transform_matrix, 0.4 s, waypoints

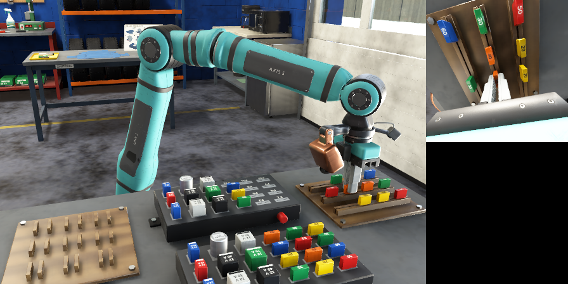R 556 514 33, 0 0 -100, 100 7 0, 8. Camera 1283 1 460, -91 22 -36, 23 97 0
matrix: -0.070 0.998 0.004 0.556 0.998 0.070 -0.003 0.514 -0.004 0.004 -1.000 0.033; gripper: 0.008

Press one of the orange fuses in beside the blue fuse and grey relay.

matrix: -0.070 0.998 0.005 0.552 0.998 0.070 -0.003 0.498 -0.004 0.004 -1.000 0.073; gripper: 0.000
